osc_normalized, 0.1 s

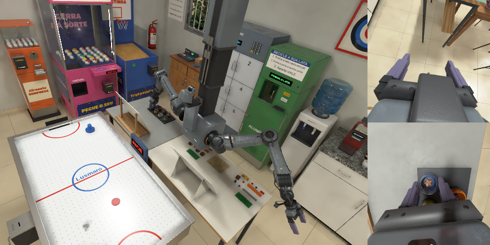R 16 -771 52, 8 -27 -96, -96 -28 0, 48. L -50 892 211, -10 70 -71, 99 14 0, 94. Base. Camera 968 933 1322, -52 -61 -60, -82 56 13

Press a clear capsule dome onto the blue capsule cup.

[0.000, -0.004, 0.011, 0.000, 0.000, 0.000, 0.18, 0.000, 0.000, 0.000, 0.000, 0.000, 0.000, -1.00, 0.000, 0.000, 0.000]
